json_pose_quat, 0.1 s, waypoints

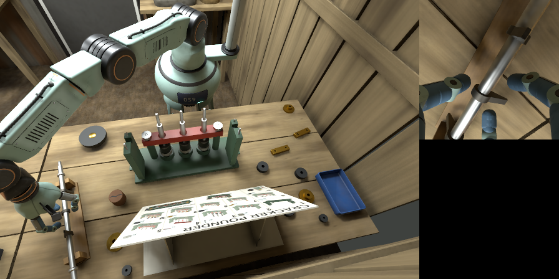R 523 -465 51, 8 2 -100, 29 -96 0, 47, tips 0 -32 146, 28 16 146, -27 16 146. Base. Camera 759 -88 685, -55 14 -82, 20 98 4
{"arm": {"position": [0.523, -0.465, 0.051], "rotation": [0.006, -0.989, -0.144, -0.042], "gripper": 0.047, "thumb": [0.000, -0.032, 0.146], "index": [0.028, 0.016, 0.146], "middle": [-0.027, 0.016, 0.146]}, "base": [0.000, 0.000, 0.000]}

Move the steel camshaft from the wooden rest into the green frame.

{"arm": {"rotation": [0.009, -0.988, -0.149, -0.046], "gripper": 0.041, "thumb": [0.000, -0.027, 0.146], "index": [0.024, 0.014, 0.146], "middle": [-0.023, 0.014, 0.146]}}
